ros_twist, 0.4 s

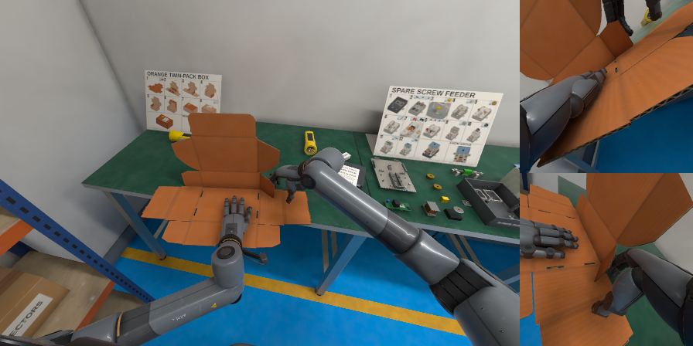R 592 12 839, -6 12 -99, 64 76 6, 65, tips 17 6 124, 27 88 125, 6 87 124, -16 87 121. L 480 143 750, 41 10 -91, -88 -22 -42, 28, tips 58 -103 74, 33 -143 96, 6 -153 101, -22 -145 97. Base. Head 9 43. Camera 131 13 1355, 72 12 -68, 16 -99 0

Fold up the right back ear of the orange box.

right_twist: {linear: {x: -0.069, y: 0.090, z: -0.001}, angular: {x: -0.15, y: -0.30, z: 0.29}}
right_gripper: {position: 0.065}
right_thumb: {thumb_x: 0.000, thumb_y: 0.000, thumb_z: 0.000}
right_index: {index_x: 0.000, index_y: 0.000, index_z: 0.000}
right_middle: {middle_x: 0.000, middle_y: 0.000, middle_z: 0.000}
right_ring: {ring_x: 0.000, ring_y: 0.000, ring_z: 0.000}
left_twist: {linear: {x: 0.000, y: 0.000, z: 0.000}, angular: {x: 0.00, y: 0.00, z: 0.00}}
left_gripper: {position: 0.013}
left_thumb: {thumb_x: 0.000, thumb_y: 0.000, thumb_z: 0.000}
left_index: {index_x: 0.000, index_y: 0.000, index_z: 0.000}
left_middle: {middle_x: 0.000, middle_y: 0.000, middle_z: 0.000}
left_ring: {ring_x: 0.001, ring_y: 0.004, ring_z: 0.004}
cmd_vel: {linear: {x: 0.000, y: 0.000}, angular: {z: 0.000}}
head: {pan: 0.00, tilt: 0.00}
